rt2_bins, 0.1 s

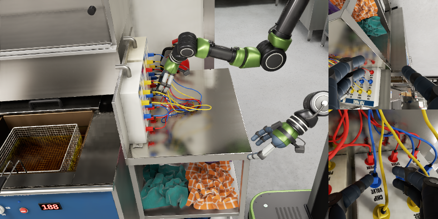R 662 -174 137, 50 29 -82, -20 96 22, 30, tips 0 -25 145, 12 23 146, -12 22 147. L 344 206 140, 62 -29 -73, 42 91 0, 60, tips 0 39 145, 12 -38 147, -12 -38 147. Base. Camera 557 952 878, 7 -80 -60, -100 -2 -9

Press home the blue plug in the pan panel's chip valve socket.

0 129 129 126 128 128 128 193 128 128 128 128 128 128 128 128 128 128 128 128 128 128 128 133 128 128 128 128 128 128 128 128 128 128 128 128
